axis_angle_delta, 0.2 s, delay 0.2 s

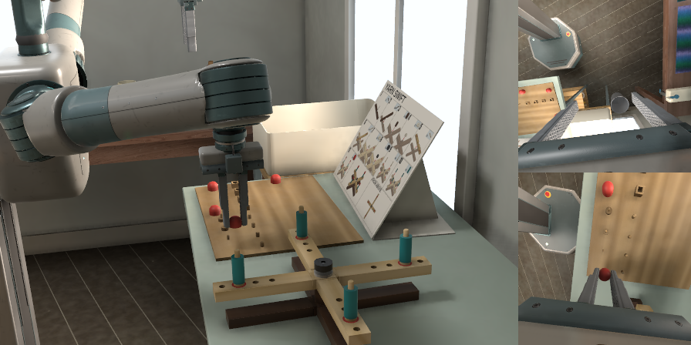R 438 -167 76, 0 0 -100, 100 1 0, 26. L 424 542 344, 0 0 -100, 0 100 0, 128. Base. Camera 267 -1494 673, 16 93 -34, 98 -18 -4

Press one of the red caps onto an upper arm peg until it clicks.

right position: 5.1 -5.3 8.4; rotation: -0.38 0.93 -0.02 0.2; gripper: 1.6
left position: 0.0 0.0 0.0; rotation: 0.61 -0.79 0.00 0.1
base: 0.0 0.0 0.0
